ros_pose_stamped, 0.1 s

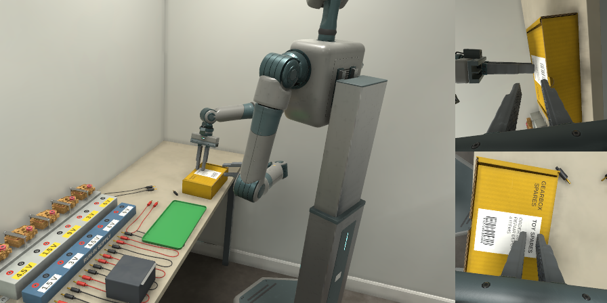R 546 134 87, -6 20 -98, 91 42 3, 18. L 419 87 110, 89 41 -21, -19 -8 -98, 36. Base. Camera -667 1284 860, 62 -69 -38, -72 -69 7
right_pose: {position: {x: 0.5463, y: 0.1339, z: 0.0868}, orientation: {x: -0.535, y: -0.838, z: -0.070, w: 0.079}}
right_gripper: {position: 0.0182}
left_pose: {position: {x: 0.4193, y: 0.0867, z: 0.1100}, orientation: {x: -0.654, y: 0.422, z: -0.337, w: 0.530}}
left_gripper: {position: 0.0361}
base: {forward: 0.0000, left: 0.0000, turn_left: 0.000}

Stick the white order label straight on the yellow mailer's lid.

right_pose: {position: {x: 0.5372, y: 0.1305, z: 0.1096}, orientation: {x: -0.535, y: -0.838, z: -0.070, w: 0.079}}
right_gripper: {position: 0.0280}
left_pose: {position: {x: 0.3826, y: 0.0942, z: 0.1331}, orientation: {x: -0.654, y: 0.422, z: -0.337, w: 0.530}}
left_gripper: {position: 0.0501}
base: {forward: 0.0001, left: 0.0000, turn_left: 0.000}
